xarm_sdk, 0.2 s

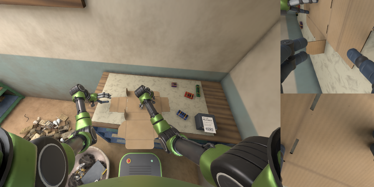R 565 -64 885, 0 1 -100, -58 81 0, 126, tips 0 -75 146, 12 74 147, -12 74 147. L 563 268 947, 15 -89 -43, -7 43 -90, 60, tips 0 39 145, 12 -37 146, -12 -37 146. Base. Head 0 56. Camera 101 2 1719, 56 0 -83, 0 -100 0
right.set_servo_cartesian([565.2, -63.6, 885.0, 179.7, 0.2, -144.3])
right.set_gripper_position(850)
right.move_thumb(0.0, -75.2, 145.5)
right.move_index(11.5, 74.1, 146.7)
right.move_middle(-11.5, 73.8, 146.5)
left.set_servo_cartesian([563.2, 267.6, 946.7, -115.7, 0.1, -170.6])
left.set_gripper_position(402)
left.move_thumb(0.0, 39.3, 145.4)
left.move_index(11.5, -37.5, 146.4)
left.move_middle(-11.5, -37.5, 146.4)
base.move(0.0, 0.0, 0.0)
head.move(0.0, 56.1)

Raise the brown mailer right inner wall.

right.set_servo_cartesian([563.0, -65.1, 872.0, 180.3, -0.1, -144.3])
right.set_gripper_position(792)
right.move_thumb(0.0, -70.5, 147.1)
right.move_index(11.5, 65.3, 150.4)
right.move_middle(-11.5, 68.0, 148.7)
left.set_servo_cartesian([565.3, 272.7, 920.6, -116.0, 0.1, -170.3])
left.set_gripper_position(404)
left.move_thumb(0.0, 39.7, 145.3)
left.move_index(11.5, -37.2, 146.5)
left.move_middle(-11.5, -37.2, 146.5)
base.move(0.0, 0.1, 0.0)
head.move(0.1, 56.0)
